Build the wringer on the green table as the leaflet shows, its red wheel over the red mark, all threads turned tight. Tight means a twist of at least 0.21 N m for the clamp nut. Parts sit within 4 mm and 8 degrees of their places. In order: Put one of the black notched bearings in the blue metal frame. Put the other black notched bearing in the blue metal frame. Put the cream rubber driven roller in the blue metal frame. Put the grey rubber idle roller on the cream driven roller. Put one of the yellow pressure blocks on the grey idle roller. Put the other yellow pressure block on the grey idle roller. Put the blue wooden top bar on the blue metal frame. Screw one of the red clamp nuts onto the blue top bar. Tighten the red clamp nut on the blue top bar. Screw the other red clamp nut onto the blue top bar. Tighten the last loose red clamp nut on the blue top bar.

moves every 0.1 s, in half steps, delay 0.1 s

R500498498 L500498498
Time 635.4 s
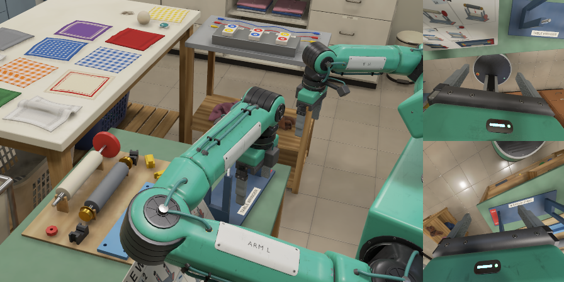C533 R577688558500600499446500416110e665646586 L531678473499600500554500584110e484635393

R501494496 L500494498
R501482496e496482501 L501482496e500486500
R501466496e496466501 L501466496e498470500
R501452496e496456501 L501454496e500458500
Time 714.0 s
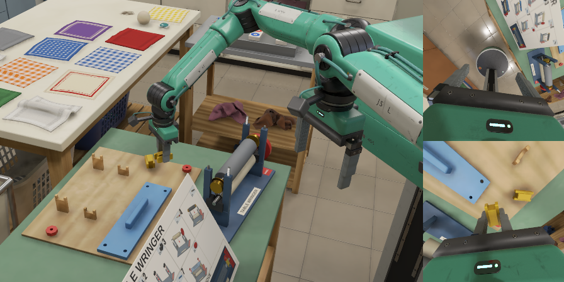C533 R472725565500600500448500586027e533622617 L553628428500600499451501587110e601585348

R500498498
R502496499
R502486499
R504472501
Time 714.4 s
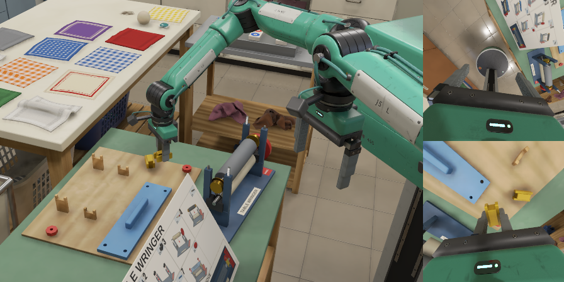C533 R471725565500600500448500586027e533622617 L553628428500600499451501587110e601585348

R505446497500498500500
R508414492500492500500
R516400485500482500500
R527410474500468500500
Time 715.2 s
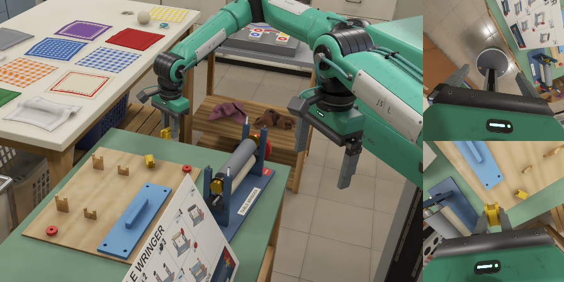C533 R479698557500600500421500562027e539616622 L553628428500600499451501587110e601585348

R548484446500434500500
R548484446498434500500
R548484446500434498500
R546484447500434498500
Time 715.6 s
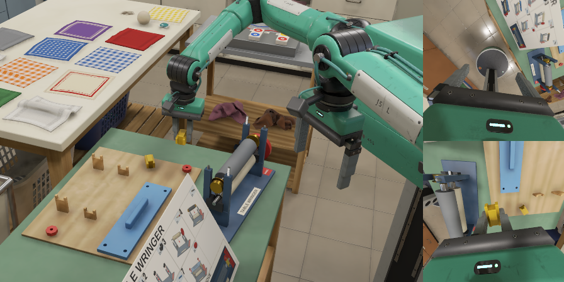C533 R488695545500600500401500516027e538617621 L553628428500600499451501587110e601585348

R546484447500434500500
R548484448500434500500
R548484446500434500500e468506478
R546484447500436500500e469506476
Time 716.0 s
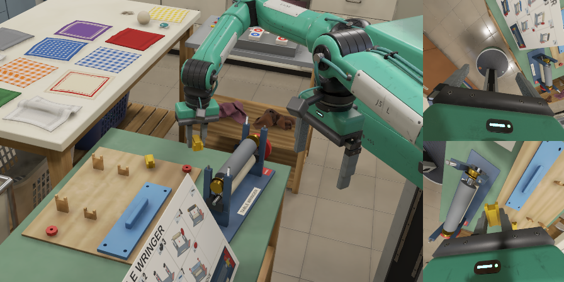C533 R498692533500600500406500465027e533619618 L553628428500600499451501587110e601585348

R543484449500436500500e466508471
R545486449500438498500e464506471
R540490456500444498500e466508469
R531500464500456500500
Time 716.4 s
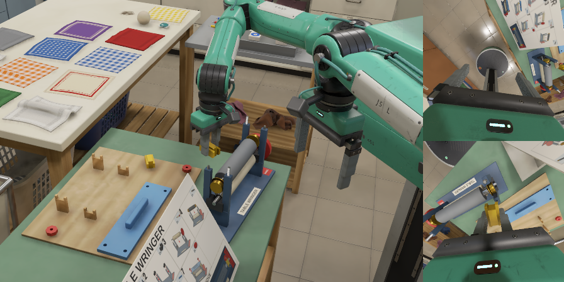C533 R508689522500600500434500425027e527620612 L553628428500600499451501587110e601585348

R523516475500470500500
R516532485500484500500
R508534494498492500500
R504524499
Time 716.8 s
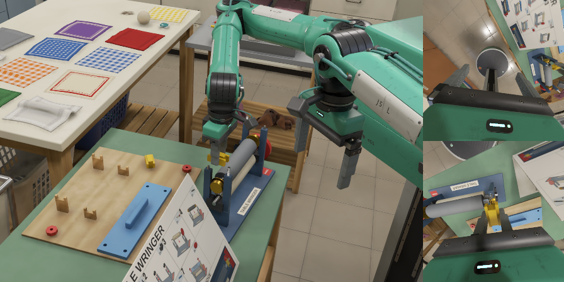C533 R513692516500600501455501411027e522623607 L553628428500600499451501587110e601585348

R502510499
hold
hold
hold
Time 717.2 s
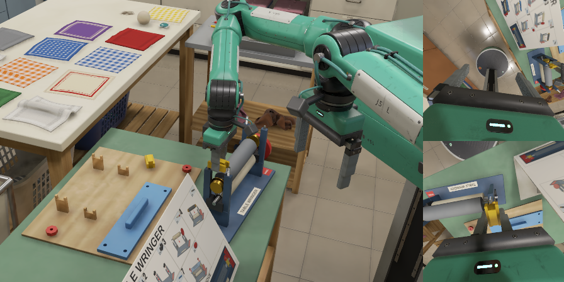C533 R513696516501600500456500410027e522624607 L553628428500600499451501587110e601585348

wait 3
R504500501
R504504501
R504506499
R504508499
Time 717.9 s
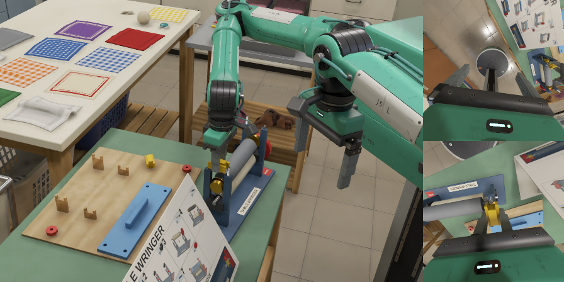C533 R513697516501600500456500410027e522624607 L553628428500600499451501587110e601585348

R504508499
R502508499
R502508499
R502508500
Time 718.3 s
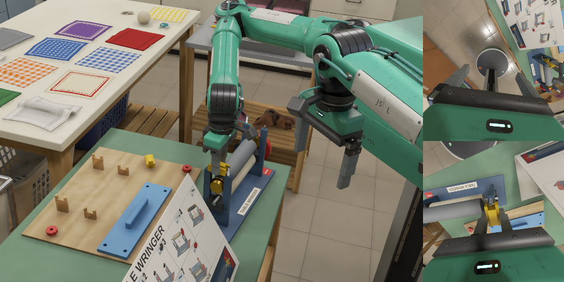C533 R513699516501600500456500410027e522625607 L553628428500600499451501587110e601585348

R502508500
R502508499
R502508499
R502508499
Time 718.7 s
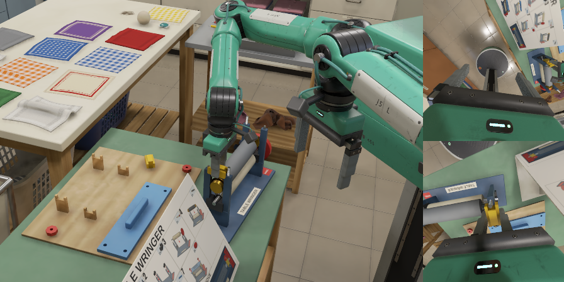C533 R513701516501600500456500410027e522625607 L553628428500600499451501587110e601585348

R502508499
R502508499
R502508499
R504508499
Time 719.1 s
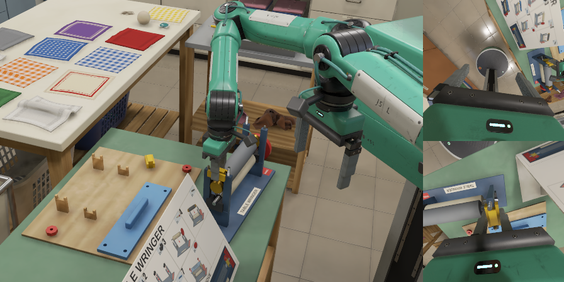C533 R513704516501600500456500410027e521626606 L553628428500600499451501587110e601585348

R502508499
R502508500
R502506500
hold
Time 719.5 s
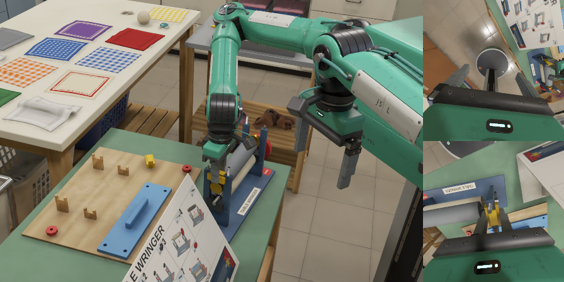C533 R513706516501600500456500410027e521627606 L553628428500600499451501587110e601585348

R502498499500498500514
hold
hold
hold
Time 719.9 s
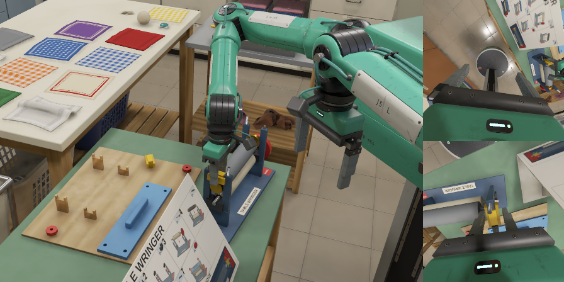C533 R513706516501600500457500410041e521627606 L553628428500600499451501587110e601585348

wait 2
R504480499
R502462500500502500500
R495442511498506500500
R486434525497508497500
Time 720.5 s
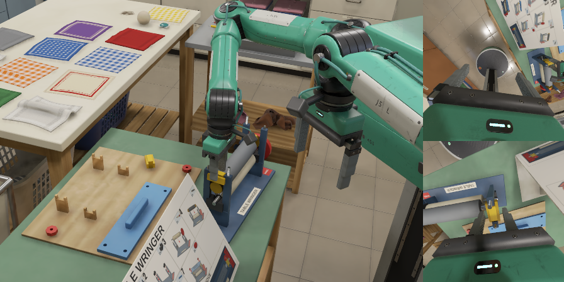C533 R513701516501600499455500410041e521626606 L553628428500600499451501587110e601585348

R468456546495516495500
R451488566492524492506
R439514582488530491500
R431530590486532490500
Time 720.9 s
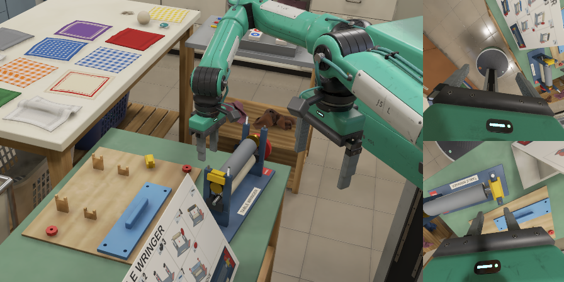C533 R504694528505600493443498418047e531620616 L553628428500600499451501587110e601585348

R428536592486532488500
R428536592488534489500
R428536592488534491500
R428536592486532490500
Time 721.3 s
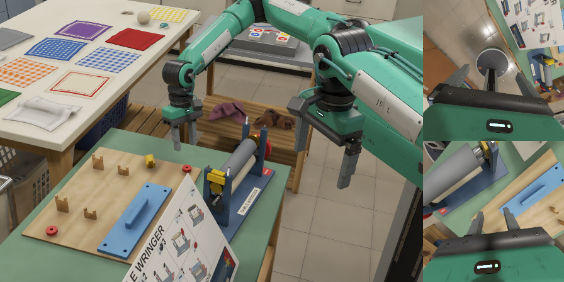C533 R487702548511598482424496436047e541616623 L553628428500600499451501587110e601585348

R428536594486534488500
R428536592488534489500
R426538591488534491500
R430540586488532491500
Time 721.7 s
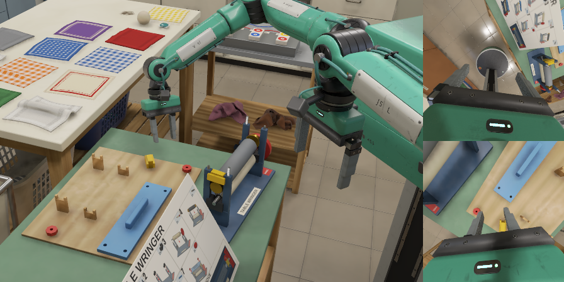C533 R470711569513594468409498458047e540617622 L553628428500600499451501587110e601585348

R444556571491526494500
R461570548495518497500e451534463
R479568526497510497500
R492552506
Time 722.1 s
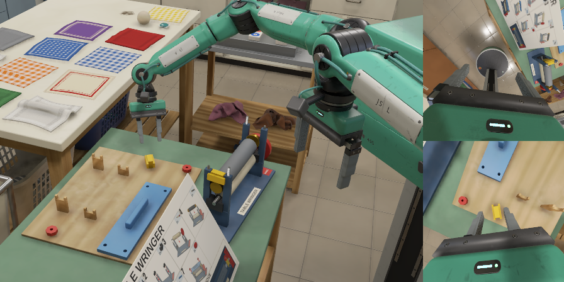C533 R459725584511591460403501474047e532623616 L553628428500600499451501587110e601585348

R502536500
R502516499
R502504499
hold
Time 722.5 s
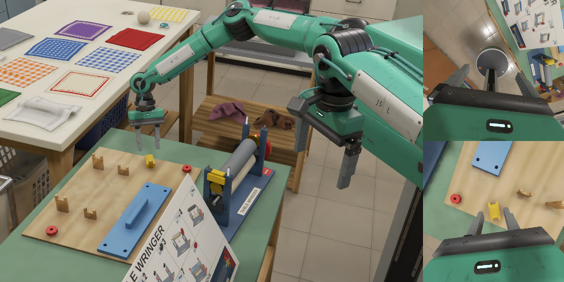C533 R458732584511591460403501475047e528627613 L553628428500600499451501587110e601585348

hold
hold
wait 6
R504508501
R504520501
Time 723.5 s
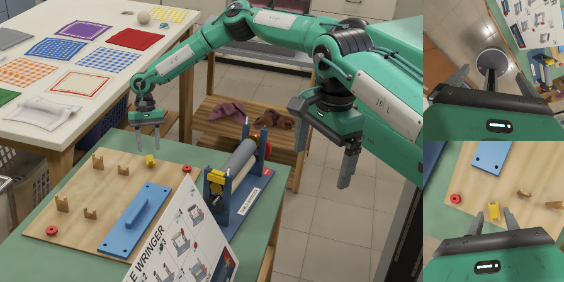C533 R458732584511591460403501475047e528627613 L553628428500600499451501587110e601585348

R504534501
R502542500
R502538500
R502528499
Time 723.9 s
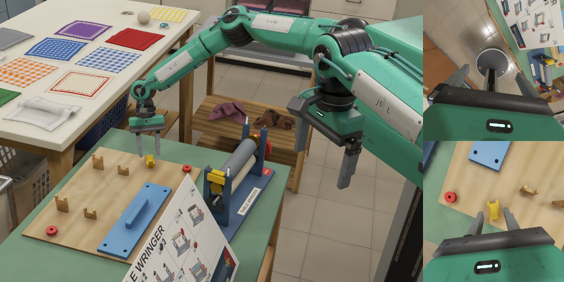C533 R459739585511591460403501475047e526631610 L553628428500600499451501587110e601585348

R502516499
R502506499
hold
hold
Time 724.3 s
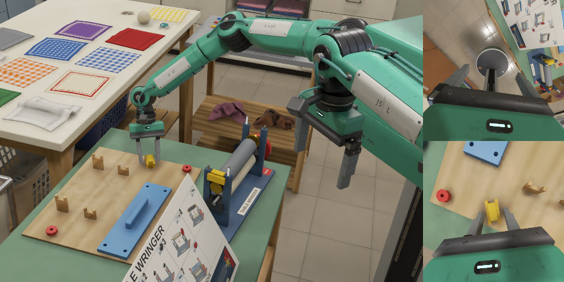C533 R458744585511591460403501475047e525634608 L553628428500600499451501587110e601585348

R502496500500502502460
R502496500500502502460
R502496499500500500460
R502498499500500500473
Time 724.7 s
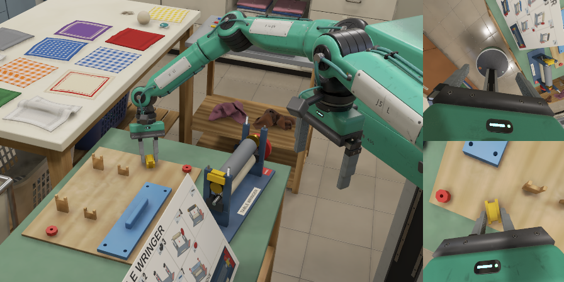C533 R458744585510591460403500476027e525634608 L553628428500600499451501587110e601585348

R502494499500500500500
R502480500
R502462500
R504436501
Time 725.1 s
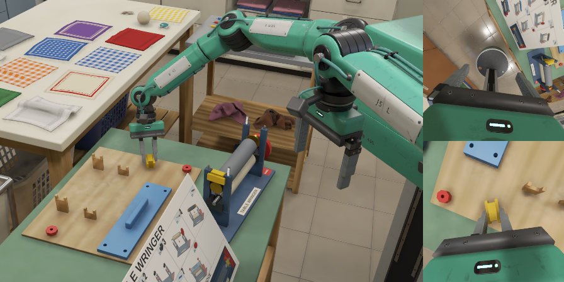C533 R458743584511591460403501475027e525633609 L553628428500600499451501587110e601585348

R504416499
R504422499
R504442499
R502470499
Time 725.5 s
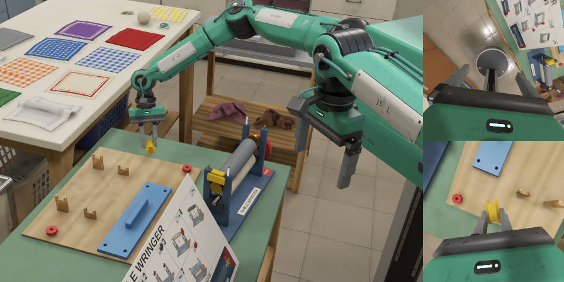C533 R459728585510591460403500476027e530625615 L553628428500600499451501587110e601585348

hold
hold
hold
R504480501
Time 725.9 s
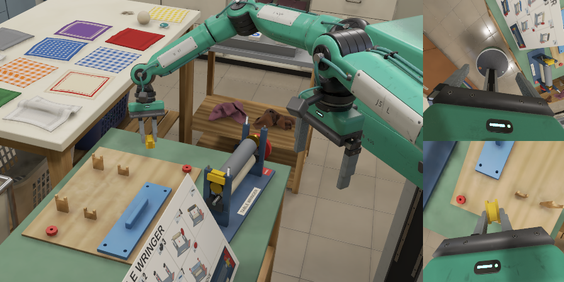C533 R458724585511591460403501475027e531624616 L553628428500600499451501587110e601585348

R508462500500498500500
R523442497500494500500
R542430496500488500500
R574432491500478500500
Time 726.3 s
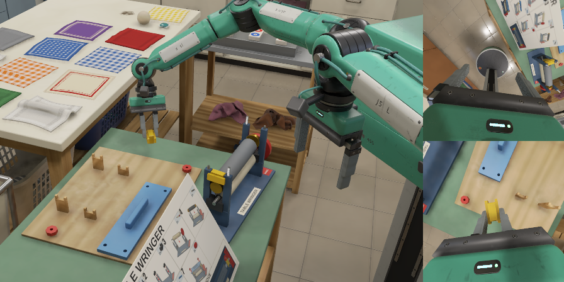C533 R460717584512591460404501473027e535621619 L553628428500600499451501587110e601585348

R601442490500472500500
R612450488498468500500e569466539
R618452490499466498500e572474534
R618454488499464498500e570470527
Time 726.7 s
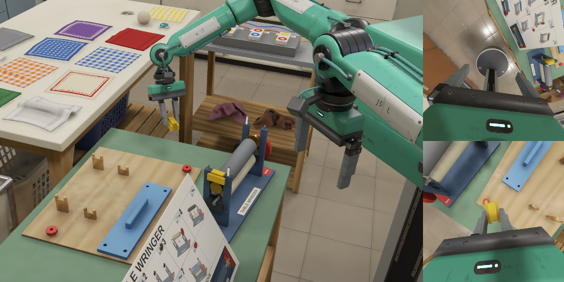C533 R480704583518591463411500455027e550612627 L553628428500600499451501587110e601585348

R620454488499464498500e569464523
R620452488500466498500e569466519
R618452490500466500500e576472519
R618452490498464500500
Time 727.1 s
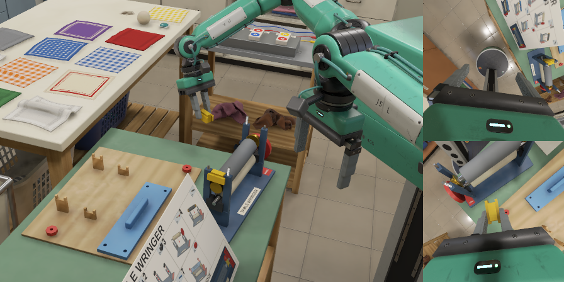C533 R505694580528591469425501433027e566604633 L553628428500600499451501587110e601585348

R616456489499466498500
R607464491500468498500
R597476491500470498500
R574504493499478498500
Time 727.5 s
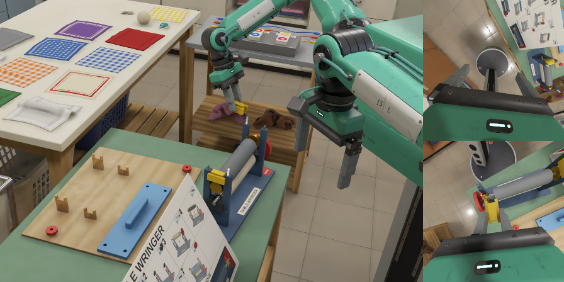C533 R530685578534591477445500417027e583597635 L553628428500600499451501587110e601585348

R553530494499486498500
R528544496500492500500e488506499
R513544499500496500500e480512499
R506530499
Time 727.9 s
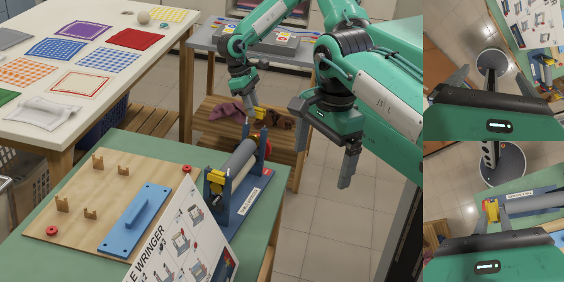C533 R541690577538591481455500411027e587595635 L553628428500600499451501587110e600585348

R502514500
hold
hold
R502498499
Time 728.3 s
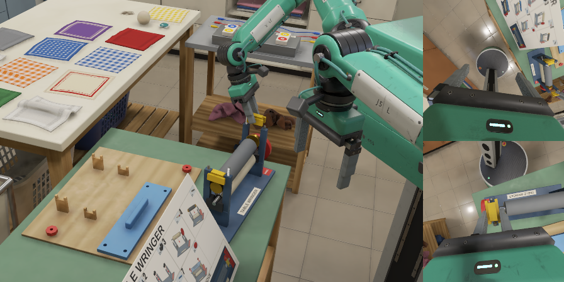C533 R542695577538591482456500410027e584596635 L553628428500600499451501587110e601585348

hold
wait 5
R502500500
R504504501
R504506501
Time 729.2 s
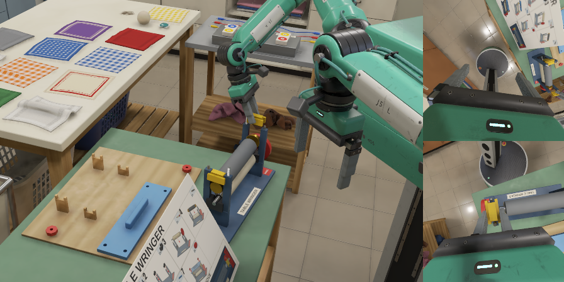C533 R542695577538591482456500410027e584596635 L553628428500600499451501587110e601585348

R502508500
R502510499
R504508499
R504508499
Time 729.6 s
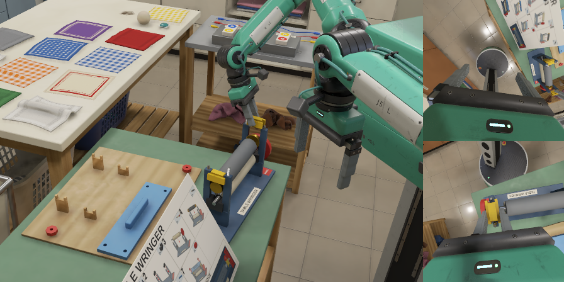C533 R542697577538591481456500410027e583596635 L553628428500600499451501587110e601585348

R502508500
R502508500
R504510499
R504510499
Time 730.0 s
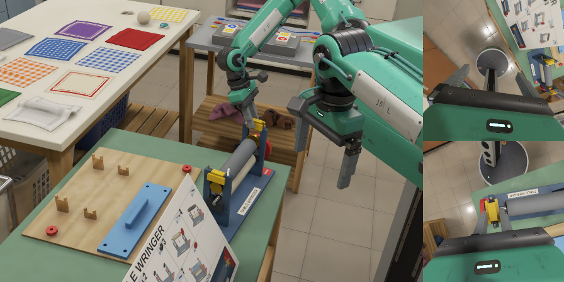C533 R542700577538591481456500410027e581597635 L553628428500600499451501587110e601585348

R502508499
R502508500
R502508500
R504508499
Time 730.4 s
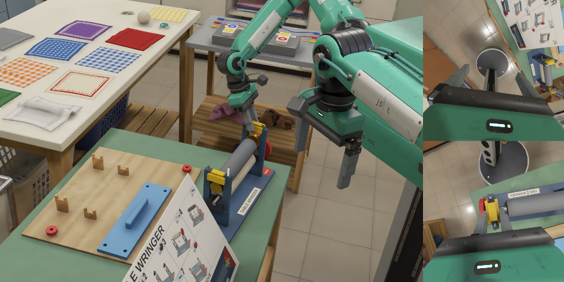C533 R542702577538591481456500410027e580597635 L553628428500600499451501587110e601585348

R504510499
R502510500
R502508500
R504506499
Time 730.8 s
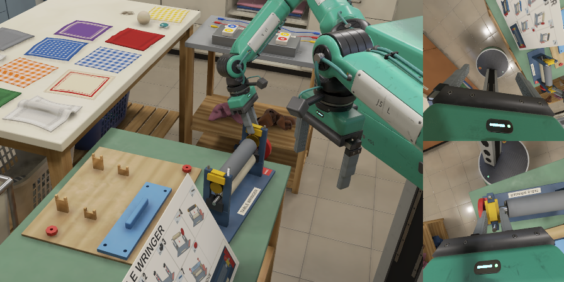C533 R542705577538591481456500410027e578598635 L553628428500600499451501587110e601585348

R504502499
R502498499500500500514
hold
hold
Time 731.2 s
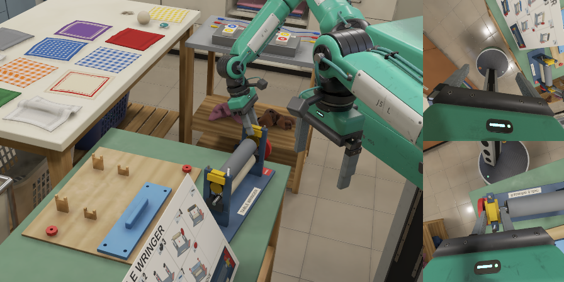C533 R542705577538590481456500410040e578598635 L553628428500600499451501587110e601585348

hold
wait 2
R504482501
R502460499
R496434493502504500500
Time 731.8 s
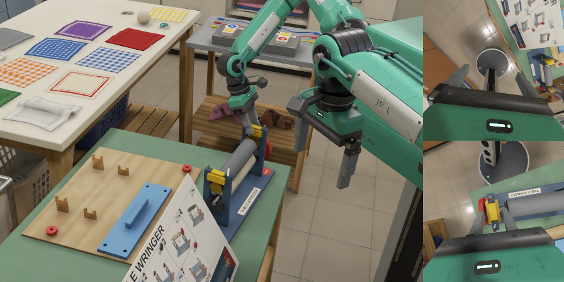C533 R542703577538590481456500410041e578598635 L553628428500600499451501587110e601585348

R485416486504510501500
R467428473505518503500e512504503
R446456460507526504500
R425494445511536505500
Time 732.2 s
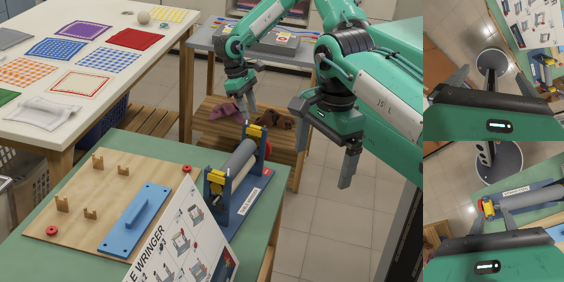C533 R536688573535592481447502415041e584596635 L554628428500600499451501587110e601585348

R409524434513544505500
R404540431513546505500
R402546431515546508500
R406548432515546508500
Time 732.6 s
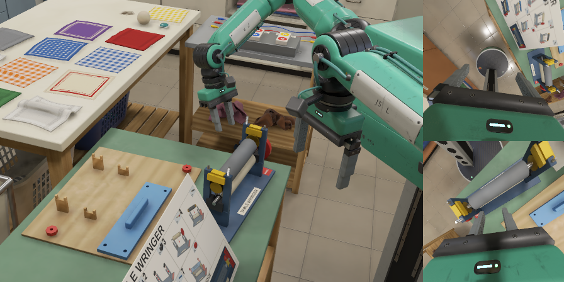C533 R516694559525595481423508437041e564603632 L553628428500600499451501587110e600585348

R404548429515548508500
R404550431515548508500
R403550433515546508500
R403548433514546510500
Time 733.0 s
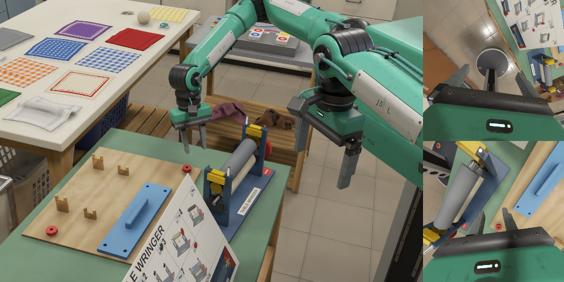C533 R494705544515598484405510469041e542616623 L553628428500600499451501587110e601585348

R405546434514546510500e413552425
R405548434517548508500e415546417
R405546435517546508500
R412544439515542508500
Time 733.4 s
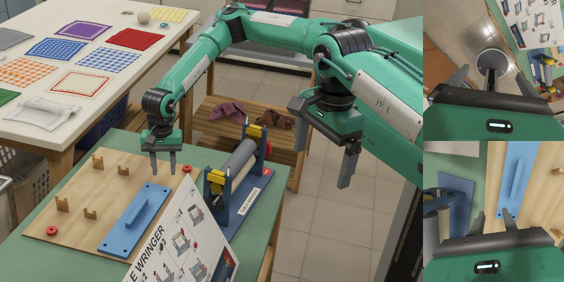C533 R473716529506600492400506505041e523628607 L553628428500600499451501587110e601585348

R423540446513538507500
R445536462509528506500
R466532477505518505500
R485524492503508503500
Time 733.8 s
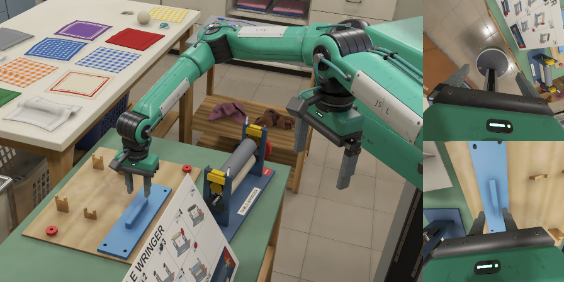C533 R458725518501600499405502530041e511636590 L553628428500600499451501587110e601585348

R497514497
hold
hold
hold
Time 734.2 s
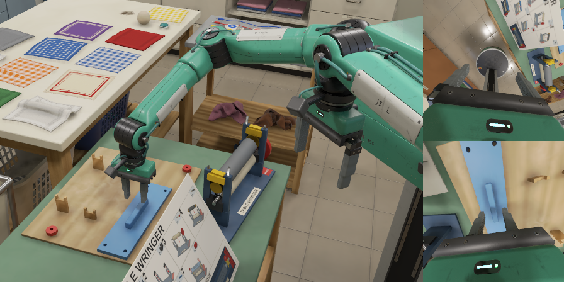C533 R456728518501600500405501532041e509639586 L553628428500600499451501587110e601585348

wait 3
R504510501
R506524499
R507542498500500502500
R505554497
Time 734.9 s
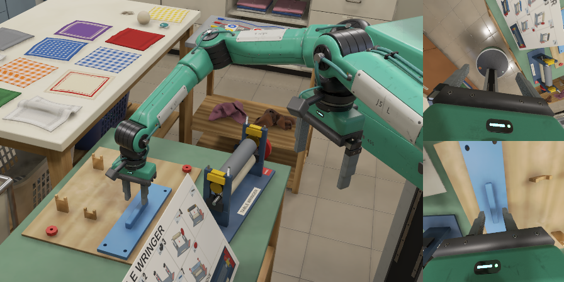C533 R457731518501600500405501532041e509640586 L553628428500600499451501587110e601585348

R504548499
R502536499
R500520498
R502510500
